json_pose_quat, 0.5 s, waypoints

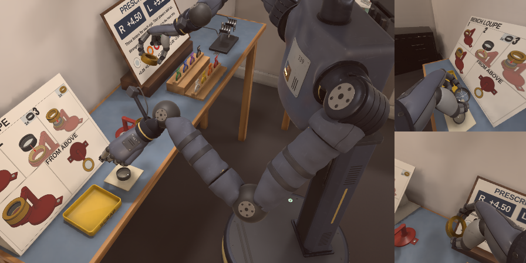R 500 -324 1010, 40 17 -90, 82 -51 27, 51, tips 14 12 124, 24 78 126, 6 79 126, -10 43 56, -22 42 51. L 636 33 922, 45 -44 -78, -69 -72 2, 24, tips 15 -20 124, 15 -72 125, 6 -44 64, -10 -41 57, -22 -41 52. Base. Camera 481 792 1702, -9 -72 -69, -99 13 0
{"right": {"position": [0.500, -0.324, 1.010], "rotation": [0.030, 0.841, 0.493, 0.221], "gripper": 0.051, "thumb": [0.014, 0.012, 0.124], "index": [0.024, 0.078, 0.126], "middle": [0.006, 0.079, 0.126], "ring": [-0.010, 0.043, 0.056], "little": [-0.022, 0.042, 0.051]}, "left": {"position": [0.636, 0.033, 0.922], "rotation": [0.131, 0.877, -0.347, 0.306], "gripper": 0.024, "thumb": [0.015, -0.020, 0.124], "index": [0.015, -0.072, 0.125], "middle": [0.006, -0.044, 0.064], "ring": [-0.010, -0.041, 0.057], "little": [-0.022, -0.041, 0.052]}, "base": [0.000, 0.000, 0.000]}

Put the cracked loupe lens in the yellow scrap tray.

{"right": {"position": [0.500, -0.324, 1.011], "gripper": 0.036, "thumb": [0.017, 0.037, 0.120], "index": [0.023, 0.067, 0.124], "middle": [0.007, 0.067, 0.123], "little": [-0.021, 0.041, 0.052]}, "left": {"position": [0.698, 0.130, 0.904], "rotation": [0.084, 0.918, -0.267, 0.282], "gripper": 0.009, "thumb": [0.016, -0.036, 0.121], "index": [0.017, -0.056, 0.121], "middle": [0.006, -0.045, 0.063], "ring": [-0.011, -0.043, 0.056], "little": [-0.021, -0.041, 0.052]}}
